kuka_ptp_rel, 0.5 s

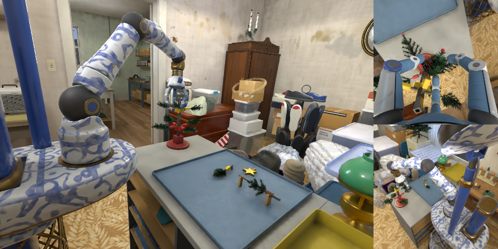R joints -24 36 2 74 -7 83 -100, 508 185 269, -17 -20 -97, -63 78 -5, 56, tips 0 -35 146, 30 18 146, -33 19 146. Torso joints 579. Base. Camera 1 -619 456, 56 77 -29, 81 -58 5

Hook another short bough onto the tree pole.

PTP_REL {A1 0.03, A2 0.55, A3 0.06, A4 1.07, A5 -0.08, A6 -1.59, A7 0.23}
GRIP(40.9)
